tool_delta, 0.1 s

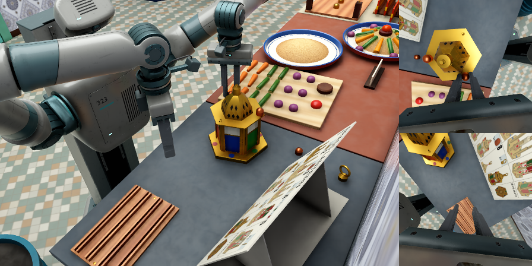R -120 553 577, 0 100 0, 23 0 -97, 42. L 50 642 892, 0 100 0, -97 0 23, 22. Base. Camera 794, -5 67 74, 100 8 0

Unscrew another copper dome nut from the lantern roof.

R500500500500500500500 L500500500500500428493 B500500500
